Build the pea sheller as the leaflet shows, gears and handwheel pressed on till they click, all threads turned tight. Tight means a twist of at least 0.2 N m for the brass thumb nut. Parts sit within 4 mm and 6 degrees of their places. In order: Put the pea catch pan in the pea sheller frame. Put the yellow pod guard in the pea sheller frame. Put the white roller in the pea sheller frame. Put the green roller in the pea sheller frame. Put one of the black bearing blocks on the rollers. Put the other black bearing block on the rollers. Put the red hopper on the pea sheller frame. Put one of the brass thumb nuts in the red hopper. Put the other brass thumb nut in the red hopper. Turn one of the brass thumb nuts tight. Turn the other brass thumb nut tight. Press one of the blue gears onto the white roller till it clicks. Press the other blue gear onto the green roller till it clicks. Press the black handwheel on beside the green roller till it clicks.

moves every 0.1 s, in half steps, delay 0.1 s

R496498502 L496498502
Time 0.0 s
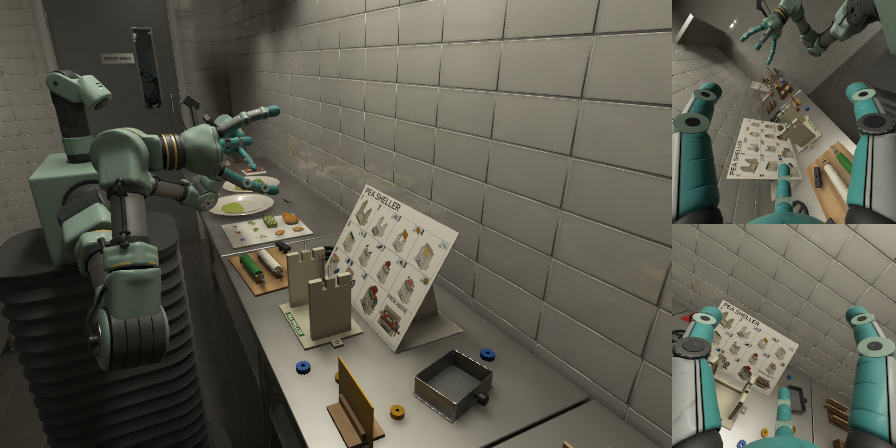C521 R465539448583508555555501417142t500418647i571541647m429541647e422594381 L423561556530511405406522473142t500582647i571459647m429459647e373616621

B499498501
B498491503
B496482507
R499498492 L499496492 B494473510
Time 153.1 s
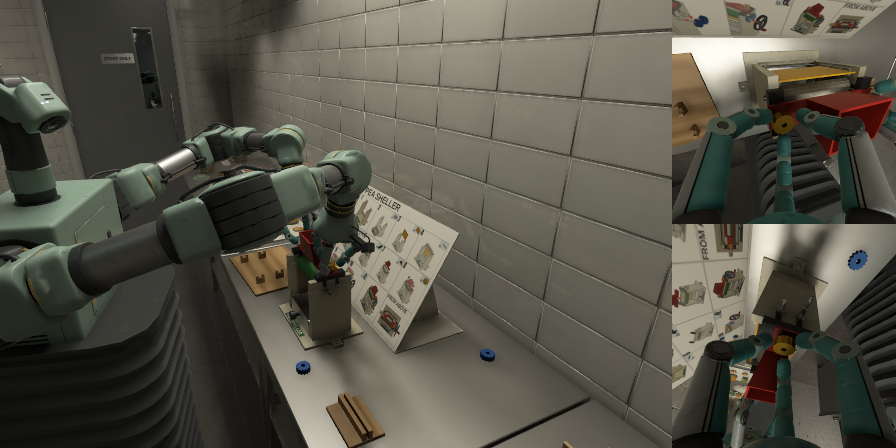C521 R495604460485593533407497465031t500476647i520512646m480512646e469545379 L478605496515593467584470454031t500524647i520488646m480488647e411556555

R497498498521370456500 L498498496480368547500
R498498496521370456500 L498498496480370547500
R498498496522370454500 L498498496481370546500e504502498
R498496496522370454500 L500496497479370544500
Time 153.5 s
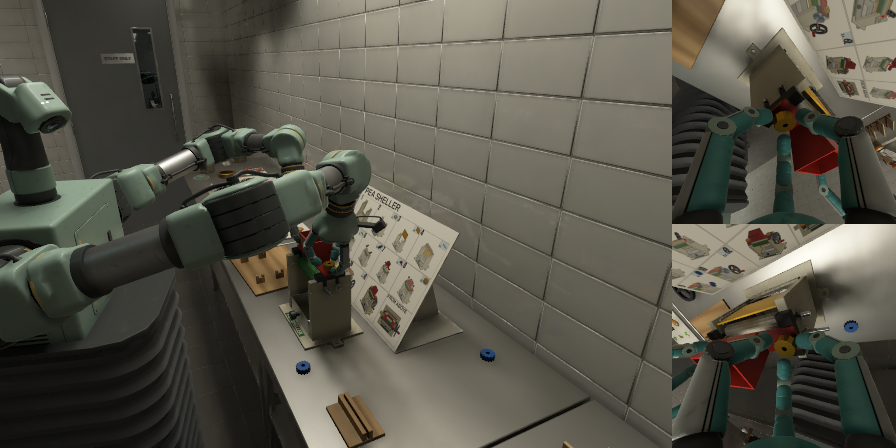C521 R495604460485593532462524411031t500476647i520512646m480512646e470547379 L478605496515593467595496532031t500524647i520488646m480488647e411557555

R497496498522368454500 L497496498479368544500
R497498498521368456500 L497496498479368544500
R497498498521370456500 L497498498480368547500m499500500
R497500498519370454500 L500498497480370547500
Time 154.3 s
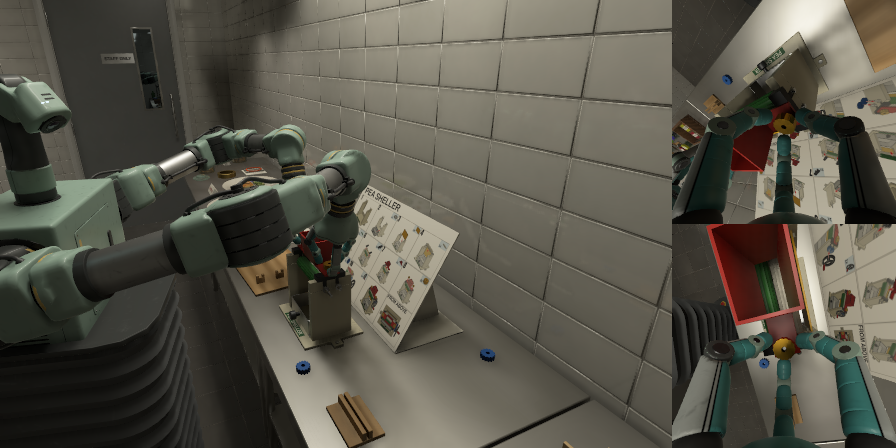C521 R495605460485594531595522480031t500476647i520512646m480512646e471550378 L478605496515594468459535584031t500524647i520488646m479488647e412558555

R497502498510414470500 L497500498490412530500
R497500498505456484500 L497498498
R497498498
L498496499500498500500
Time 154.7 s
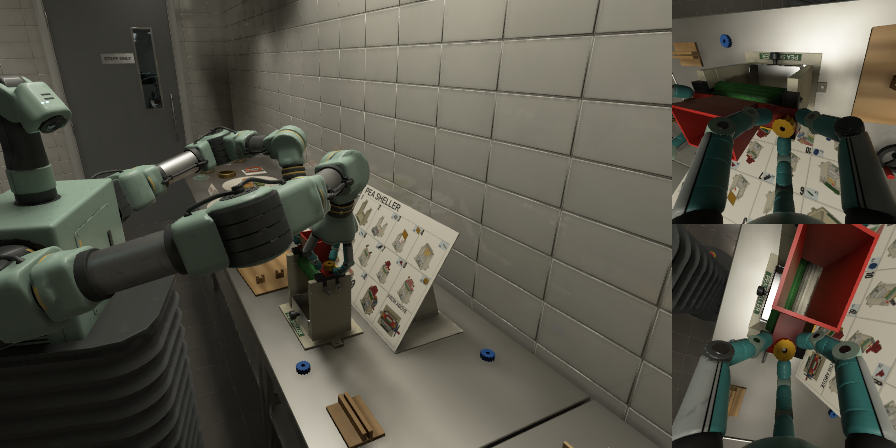C521 R495605460486594530596505528031t500476647i520512646m480512646e471550379 L478606496514594470419528552031t500524647i520488646m479488647e413559554

hold
Rt500505500i497498500m503498500 Lt500496500i497502500m504502500
Ri496497500m504498500 L498498496t500495500i496502500
Rm504498500 Li496502500m504502500
Rt500504498i496497498m504498498 Lt500497499i497502499m504502499
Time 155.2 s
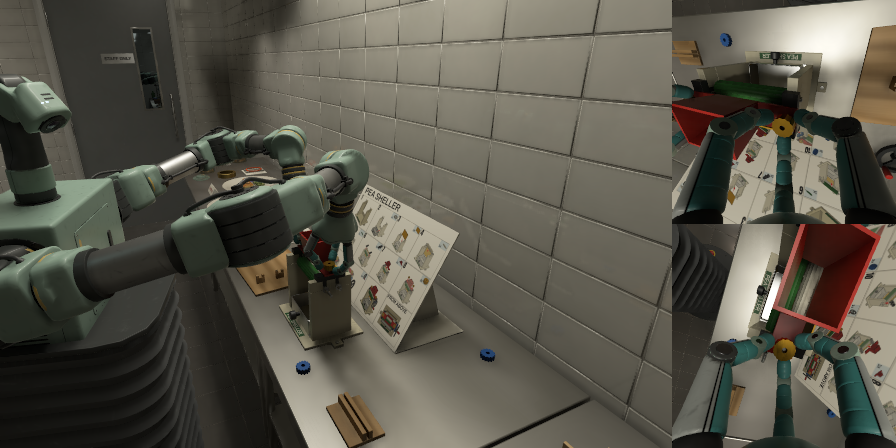C521 R495605460486594530596505528026t500480647i518511647m482511646e471550379 L478605496514594470419529552026t500521647i518489646m482489647e413559554

Rt500505497i495497497m505497497 Lt500495498i494504497m507504497
Rt500504498
R497498498500506503500t500505498m505497498 L497498498501508498500t500494498i493504497m508505496
R497498498494546515500 L497498498508546486500
R498498499487590528500i496497499 L500498497514590471500
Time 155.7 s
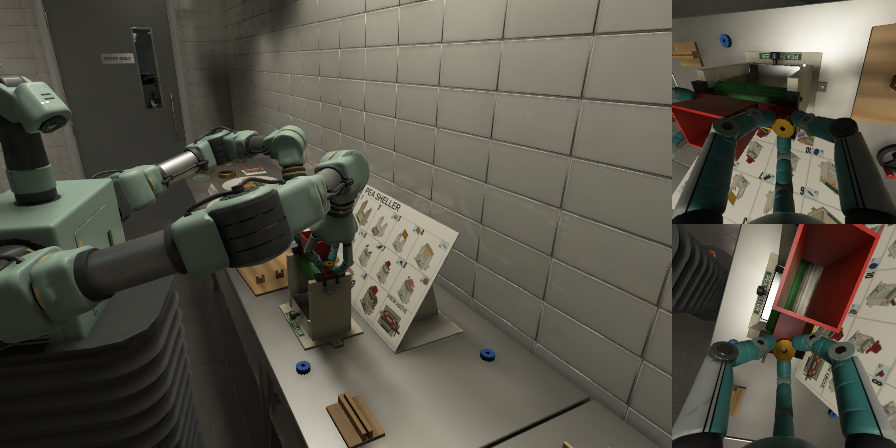C521 R495605460486594530596506526022t500481646i516510646m483510646e471550379 L478606496514594470421529554022t500518646i516490646m483490646e413559554

R498498499480622537500 L500498497519622462500i494505497
R498498499480634540500 L500498497520634457500m509503496
R497498498480636543500i495499498m504495498e497492508 L500498497520636457500m510503496e502488494
R498498496482638541500 L500496497520636457500i495505498
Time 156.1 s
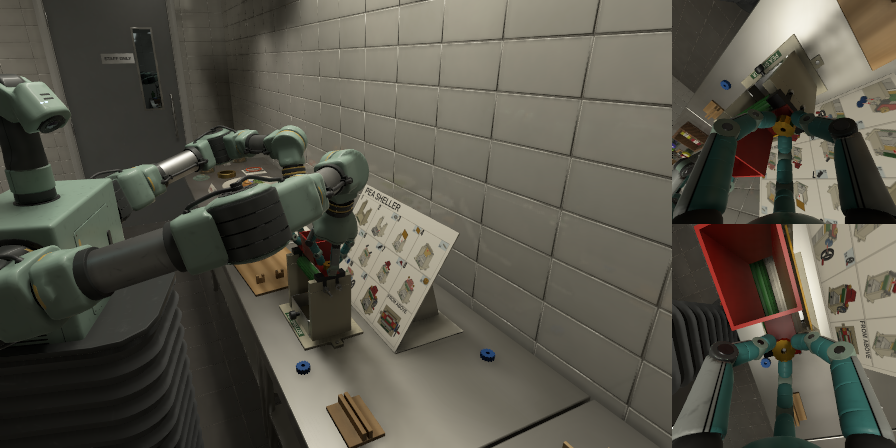C521 R495605460486595529586526456022t500481646i516508646m484511646e470550380 L478606496513595470483532593021t500518646i515490645m482491647e413558554

R498498496480638543500 L500496497520636457500m510504495
R497498498480638543500i496501499m503494498 L501496496519638454500t500494497i496505498m510505495
R495498496482636544500 L500496493518638453500i495504498m511505495
R496498495483636542500i494501499m505493498 L499496492518638456500t500495498
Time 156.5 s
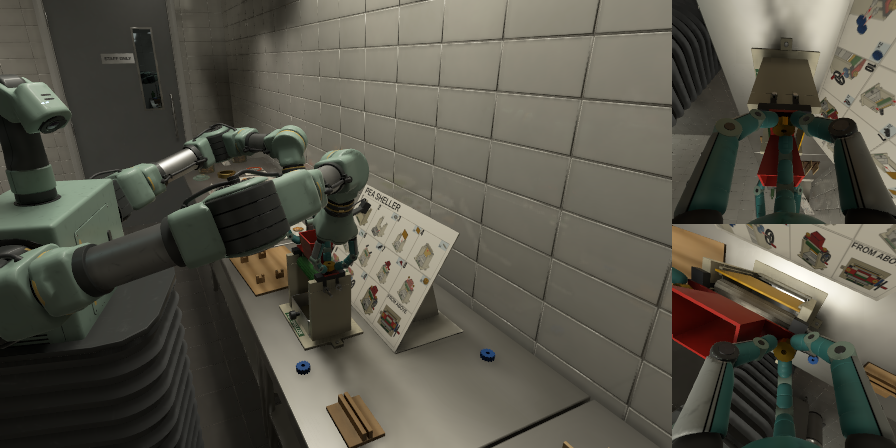C521 R495605460486595529517531406021t500482646i516508645m483511646e470548380 L478606496513595471564514576020t500517646i515493645m481491647e413556554

R495498496480636543500t500505498i493500498m506493497 L496496495520638457500t500496499i494501498m508503497
R495498496480638543500t500506498i492500498m507494496 L496496495520638457500t500495498i493501498m509503497
R494498498480638543500m508494496 L496496495518638456500
R494500498480638543500t500505498 L496498495518638456500i494502498e502494497
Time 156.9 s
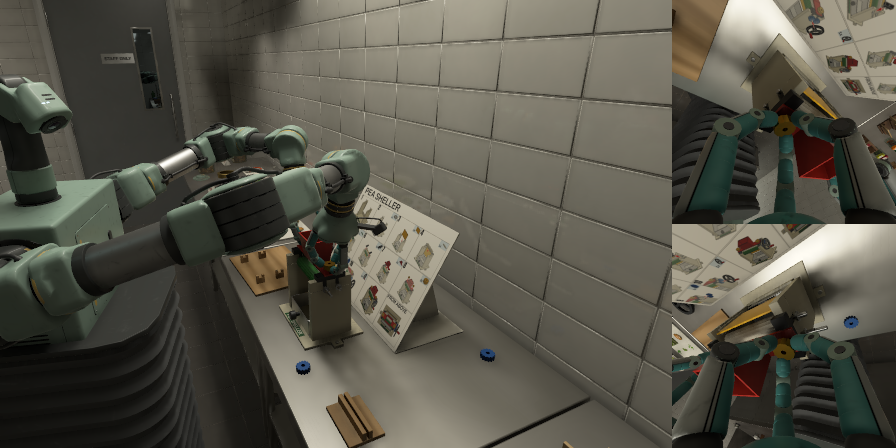C521 R495605460486595529436514425020t500483646i516508645m483509647e469546380 L478606496513595471599487503020t500518646i515492645m482492647e413555553

R494500498480636543500i492501498m509494495 L496498495518638456500m509501497
R494500498480636543500 L496498495520638457500
R494500498480636543500 L496498495520636457500
R494500498480636543500 L495498496520636457500i493504497m507501497
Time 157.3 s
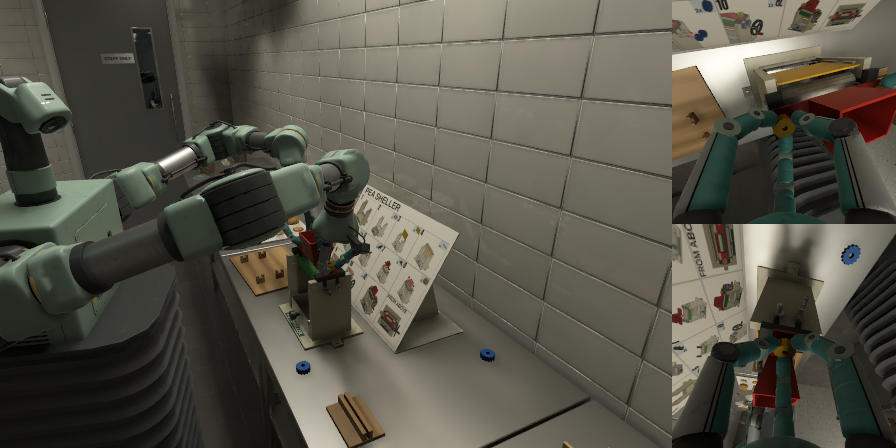C521 R495605460487595529401487497020t500484645i516509646m483509647e469545381 L479606496513595471562469428020t500518646i515491645m483492646e412554553

R493500500482636544500e494490511 L495498496518636456500
R494500501482638544500 L497500498518638456500
R494500501480638543500 L497500498520638457500t500494497i492505496m506500499
R494500501480636543500t500502499i490499496 L498500499520638457500i491506495
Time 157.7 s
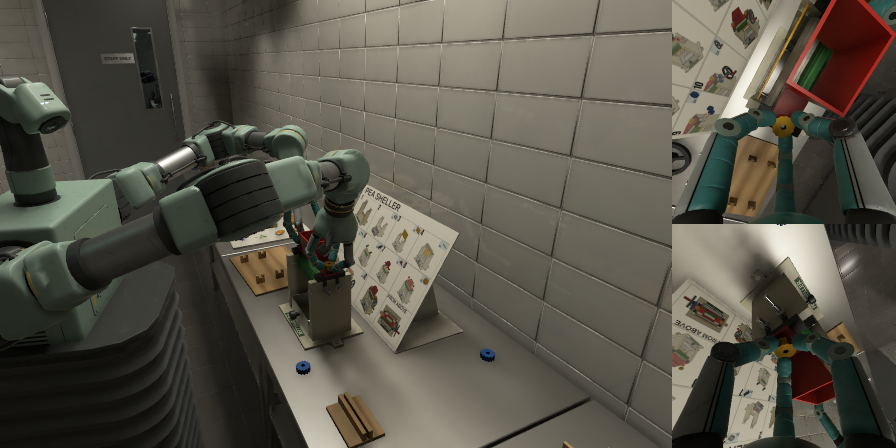C521 R495605460486595530438469572020t500484645i516510646m484510646e468542381 L478605495513595470481473406021t500518646i516490646m483493645e412554553

R496502502480636543500 L498500499520636457500
R497502500482636544500 L500498500518636456500t501495498i493508495e502494497
R497502500480638543500t500504499i492498497m508495496 L500498500518636456500t501495498m506498500
R497504500483630540500 L501498498517630458500
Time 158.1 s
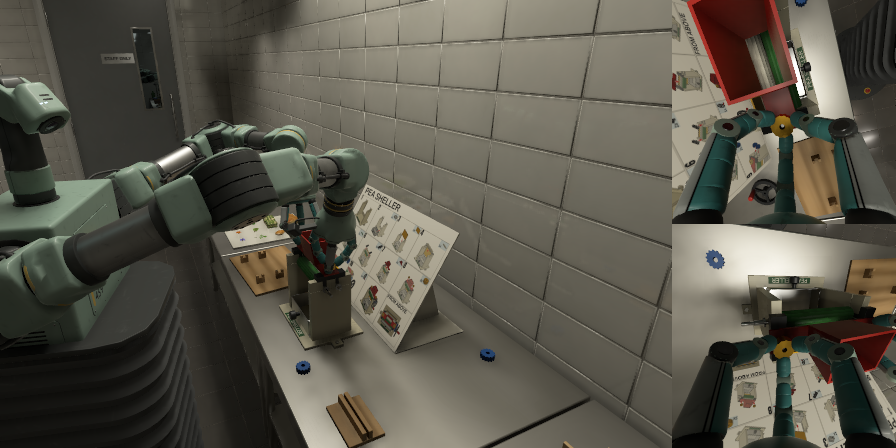C521 R495605460486595529519474594020t500482645i514511645m484509645e466539383 L478606496513595471413497451020t500517645i517490647m483493645e412554553

R496504499487590528500i496497498m507496497 L500498497513592470500t501495498i491509494
R496504499494546515500
Rt500506498m505496498
hold
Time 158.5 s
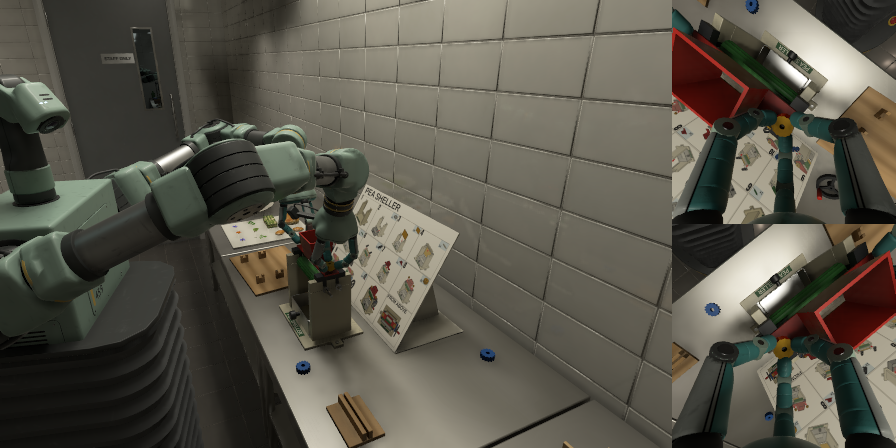C521 R495605460487595529566487574019t500482646i513510645m486509645e465537384 L478605496514595470401514499020t500517645i516491646m482492647e412553553

L500500497500500500500
hold
Ri496497498m504495498
Rt500505498i497498499m503496499 Lt501497499i493505496m505499498
R496500499t500502500i499499500m501499500 L501498496t500499500i498502499m502500500
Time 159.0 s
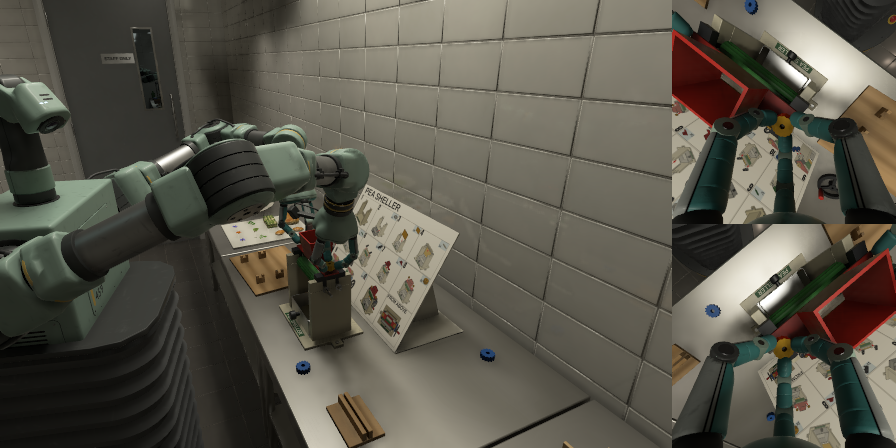C521 R495605460486595529567487573019t500482646i514510645m485509645e465537384 L478605496513595470401514500020t500517645i516492646m482492647e412553553

R496496499t500499500i501501500m499500500 L501496496500498500500t500501500i501500500m499500500
R496494499504488498500t500498500i502501500m498501500 L500494497496488502500t500502500i502499500m498499500
R497494498510472493500t500497500i503502500m498501500 L500494497491472506500t500503500i503498500m497498500
R498496496516436482500 L497494498486436519500
R498498496518400469500 L498496496482402531500
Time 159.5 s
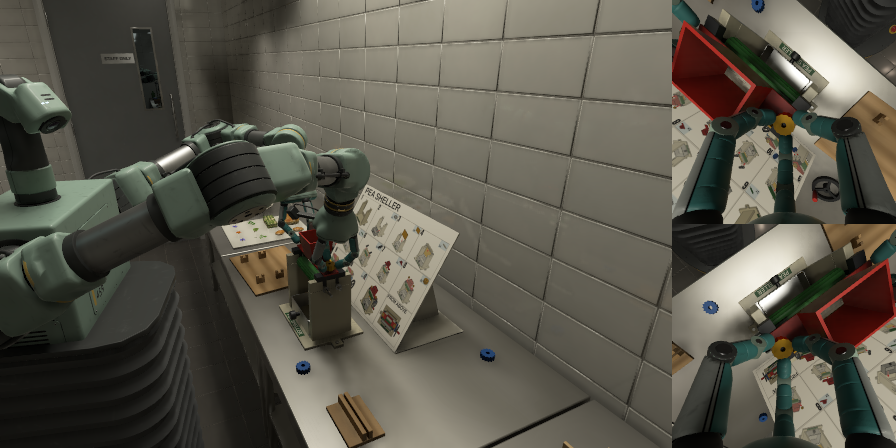C521 R495604460485594531559483579024t500479647i515511645m483510645e465537383 L478605496514594469401512490026t500521646i518491646m480491647e411553553

R496498495521376458500i502501500m501500499 L497496498480378540500
R498498496522370454500i501500500m501500500 L497498498479370544500t500501500m499498499e503504500
R497498498522368454500 L497496498478368546500t500502500i501499500m500498499
R497498498522368454500t500499499m499500500 L497496498478366546500i501499501
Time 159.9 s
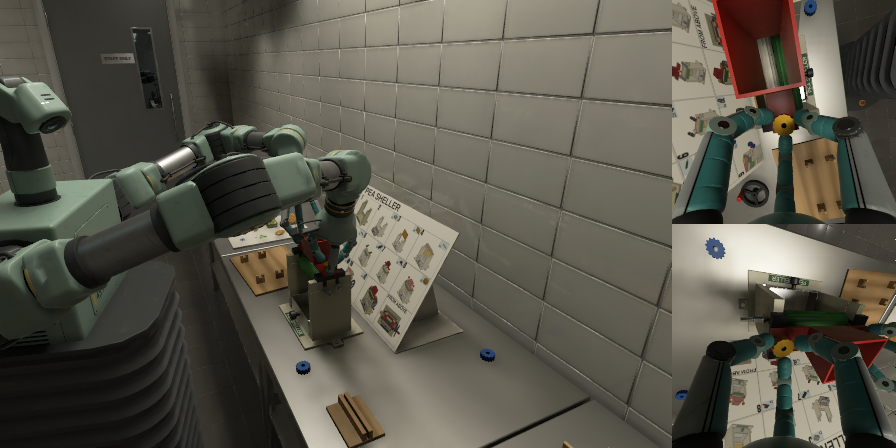C521 R495604460485593532487466593026t500478647i517512645m483510645e467540380 L478605496515593468433485427029t500522646i520490646m479489647e411554554

R497498498521368456500i501500501m498501501 L498496499480366547500t500502501
R498498496521368456500t500499500 L497498498481368546500e505500496
R497498498522368454500i502500501m498501501 L498498496481368546500i500499500
R497498498522368454500m498501501 L498498496479368544500
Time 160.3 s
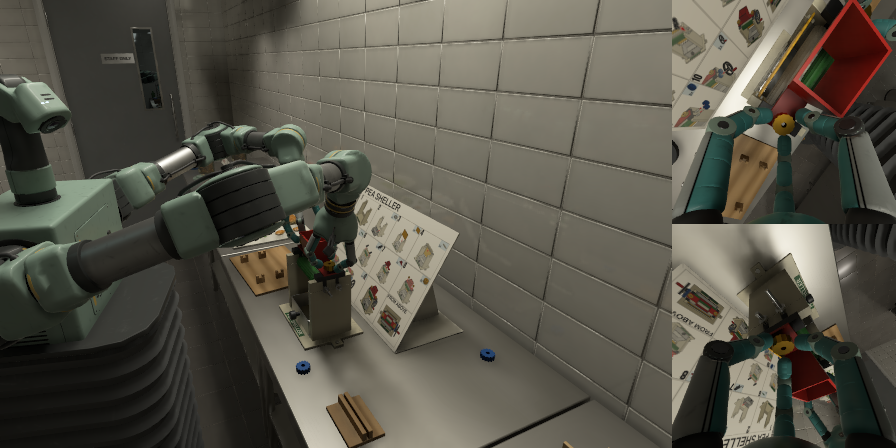C521 R495604460485593532417470548029t500477646i518512646m482511646e468543380 L478605496515593468512466407032t500524647i521489647m479488646e411555554

R497498498520368453500i502500500 L498496496478366546500
R497496498520366453500 L497498498478368546500
R497498498520366453500m498501500 L498498499480368547500e505500496
R497498498522366454500m499500500 L498498499480368547500
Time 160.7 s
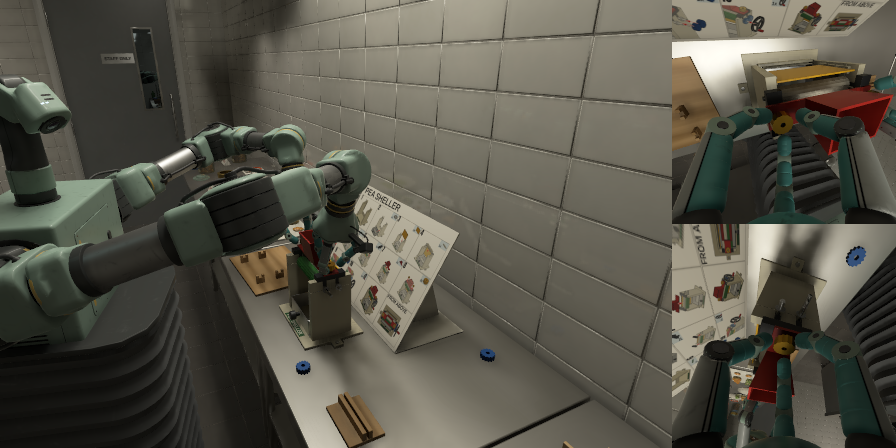C521 R495604460485593532405495469031t500476647i520512646m480512646e469546379 L478605496515593467582470452032t500524647i521488647m479488646e411555554

R498498496522368454500 L500496497480368547500
R498498496522368454500 L498496496480368547500
R497498498522368454500 L498498496481368546500
R497498498522368454500 L497498498481368546500
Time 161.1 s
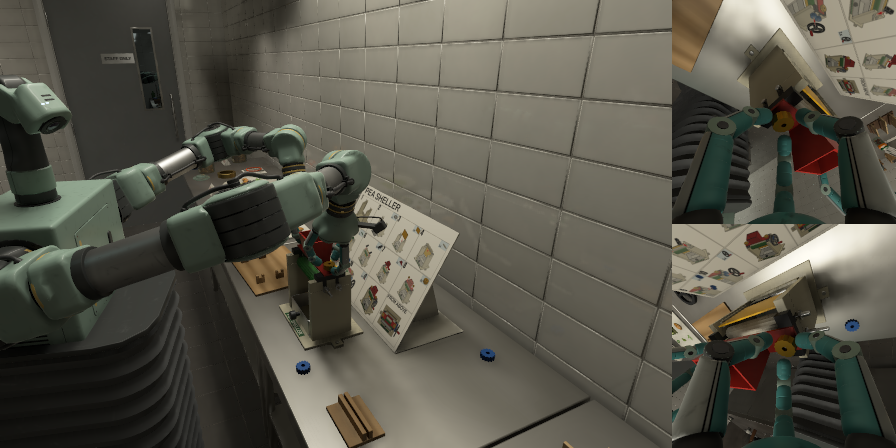C521 R495604460485593532459524412031t500476647i520512646m479512646e470548378 L478605496515593467595496530032t500524647i521488647m479488646e411555554

R497498498522368454500 L497498498481366546500
R497496498520368453500 L497496498478366546500e504500498
R498498496520368453500 L498496496478368546500
R498496496520368453500 L498496496480368547500
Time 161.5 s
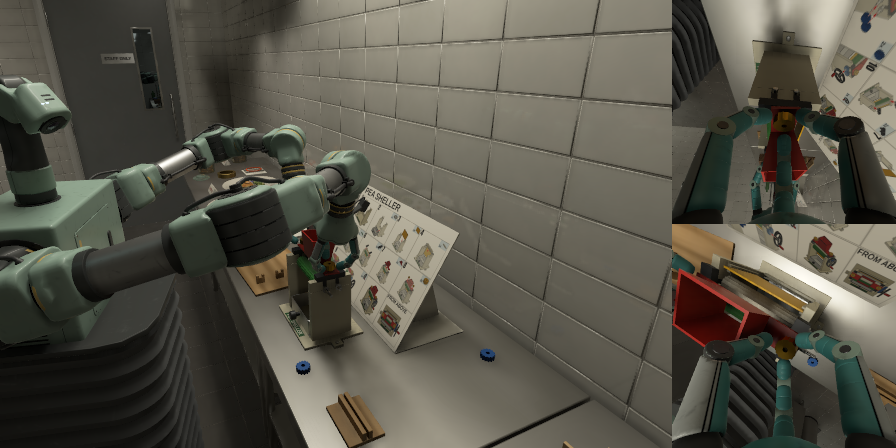C521 R495604460485593532542536416031t500476647i520512646m479512646e470550378 L478605496515593467542524588032t500524647i521488647m479488646e411556555

R498500496519366454500 L498500496482368547500
R497502498516366455500 L498502496482366547500
R497504498516366455500 L498502496484366545500
R496502499517374458500 L498502499483374542500
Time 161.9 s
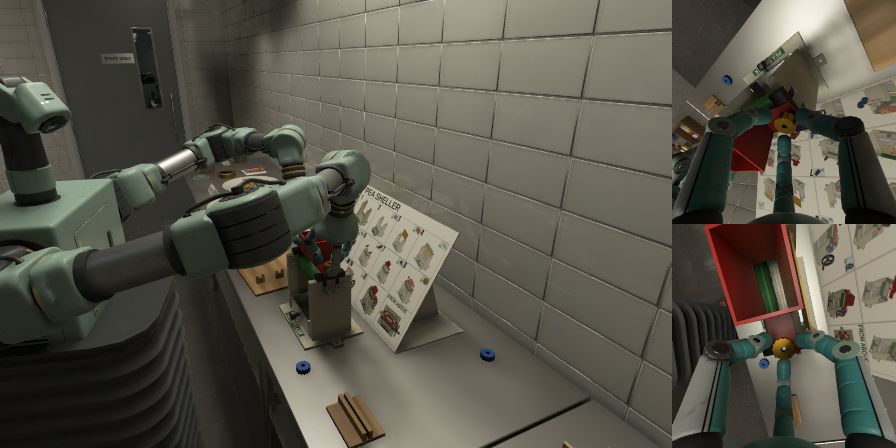C521 R495605460485594531595522479031t500476647i520512646m479512646e471550378 L478605496515594469459535584032t500524647i521488647m479488646e412556554

R497500498512412471500 L497500498490412530500
R497498498506454485500 L497500498494454515500
hold
R497498498
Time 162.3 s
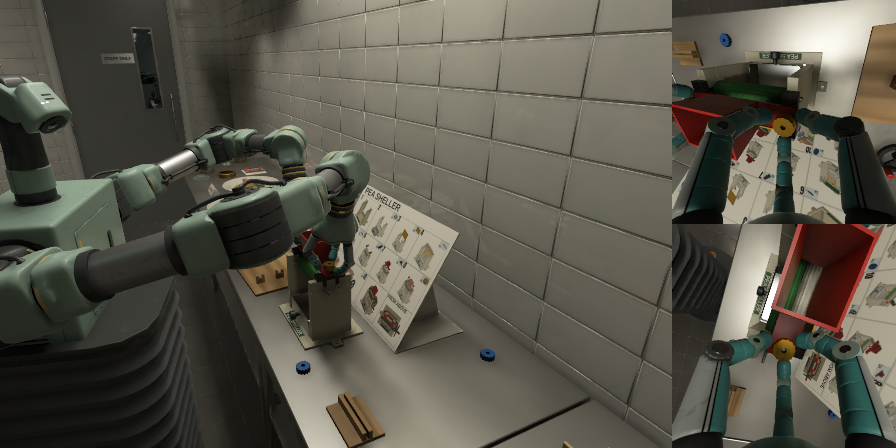C521 R495605460486594530596505529031t500476647i520512646m479512646e471551379 L478606496514594470419529551032t500524647i521488647m479488646e412557554

hold
Rt500504500i497498500m503498500 Lt500495500i496502500m503501501
Rt500505500m504498500
Ri497498500m504498500 Lt500496500i496503500m504502500
Rt500501499i499499499m503499499 L500496497t500497498i497502498m503502498
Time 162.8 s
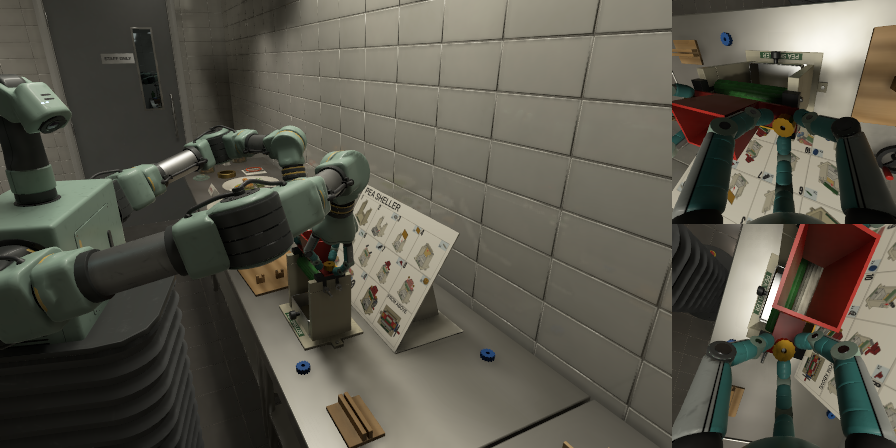C521 R495605460486594530596505529027t500480647i519511646m480511647e471551379 L478606496514594469419529551027t500521647i518489647m481489647e412558554

Rt500504498i495497498m507496497 Lt500494497i494503497m506504497
Rt500503498i496498498m506497497 Lt500496498i497502498m503502498
R497498498499508502500t500502499i498499499m505498498 L498496496501508498500i497502498
R497498498492546514500t500503499i497499499 L498496496508546486500t500495498i496502498m503501498e504490495
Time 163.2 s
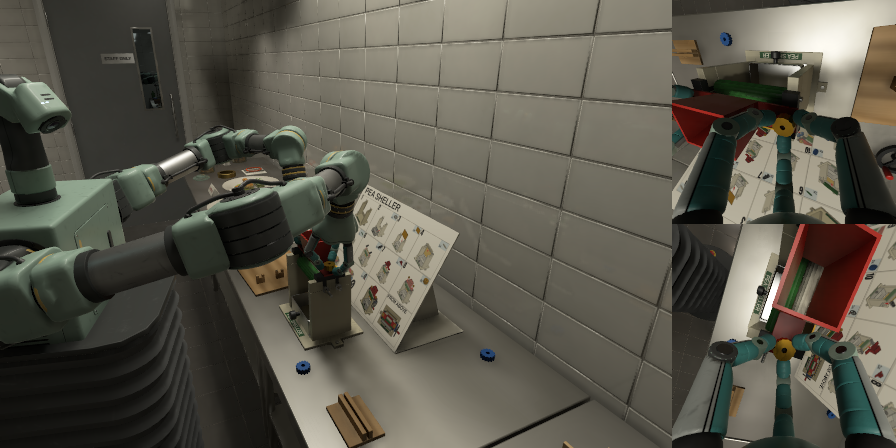C521 R495605460486594530596505529024t500481646i517509646m481510647e471551379 L478606496514594470419529551023t500521647i517491646m484491646e412558554

R497500498485590526500m505498498 L498498496516590472500t500494498i495503498m504502498
R498500496480622537500t500504499i496498499m505497498 L497498498519622462500t500496499i497502499m503501499
R498500496480634540500m504496498 L497496498521634458500
R498498496480638543500 L500496497520636457500
